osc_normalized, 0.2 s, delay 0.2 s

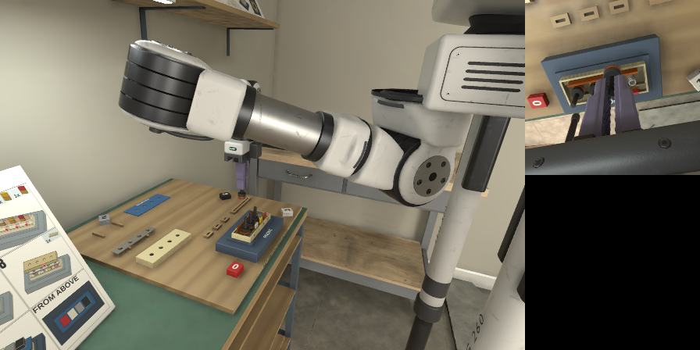R 593 -155 149, 0 0 -100, 3 -100 0, 7. Base. Camera 276 495 450, 35 -87 -36, -92 -39 5

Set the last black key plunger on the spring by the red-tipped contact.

[-0.019, -0.009, -0.061, 0.000, 0.000, 0.000, 0.89, 0.000, 0.000, 0.000]
